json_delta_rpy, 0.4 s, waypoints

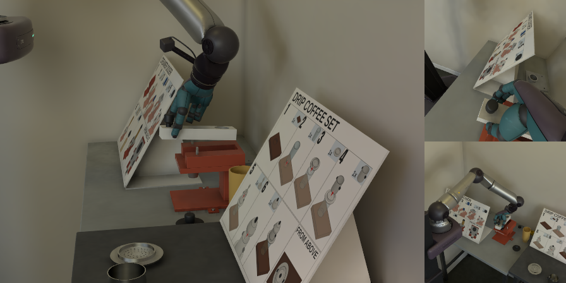R 487 -108 133, -38 -16 -91, -7 99 -14, 34, tips 12 23 124, 24 70 125, 6 72 125, -10 43 56, -22 42 50. Base. Camera 475 -1520 509, 7 96 -28, 100 -7 -1

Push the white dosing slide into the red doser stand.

{"arm": {"position": {"x": -1.2, "y": 1.6, "z": -6.3}, "rotation": {"roll": -6.3, "pitch": 3.4, "yaw": -0.2}, "grip": 0.20, "thumb": {"thumb_x": 6.1, "thumb_y": 40.0, "thumb_z": -16.1}, "index": {"index_x": -2.0, "index_y": -20.6, "index_z": -5.8}, "middle": {"middle_x": -1.2, "middle_y": -20.2, "middle_z": -8.4}, "ring": {"ring_x": -0.1, "ring_y": 0.2, "ring_z": 0.0}, "little": {"little_x": 0.6, "little_y": 0.0, "little_z": 0.5}}, "base": {"forward": 0.0, "left": 0.6, "turn_left": 0.0}}
